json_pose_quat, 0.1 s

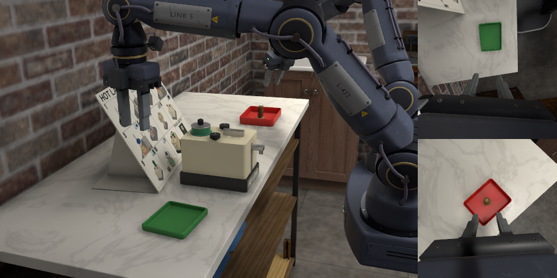R 491 -535 161, 33 -26 -91, -61 -79 0, 40. L 577 335 272, 0 0 -100, -97 26 0, 39. Base. Camera 132 1123 555, 32 -88 -34, -94 -34 -3
{"right": {"position": [0.491, -0.535, 0.161], "rotation": [0.068, 0.924, -0.315, 0.204], "gripper": 0.040}, "left": {"position": [0.577, 0.335, 0.272], "rotation": [0.001, -0.608, 0.794, 0.002], "gripper": 0.039}, "base": [0.000, 0.000, 0.000]}

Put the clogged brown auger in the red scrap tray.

{"done": true}
